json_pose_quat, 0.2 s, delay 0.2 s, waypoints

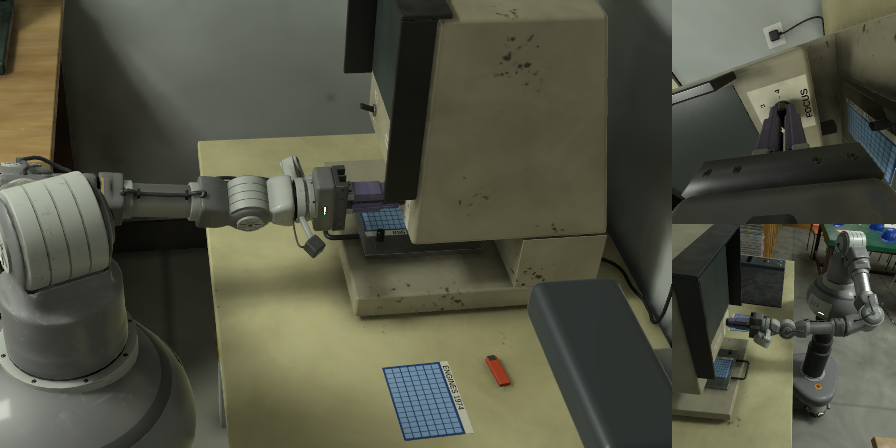R 619 -81 958, 71 -71 0, 8 8 -99, 10. Camera -595 -796 1999, 65 44 -62, 59 -81 5
{"arm": {"position": [0.619, -0.081, 0.958], "rotation": [0.307, -0.234, 0.667, -0.637], "gripper": 0.010}}

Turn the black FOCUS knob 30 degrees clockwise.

{"arm": {"rotation": [0.397, -0.133, 0.696, -0.583], "gripper": 0.000}}
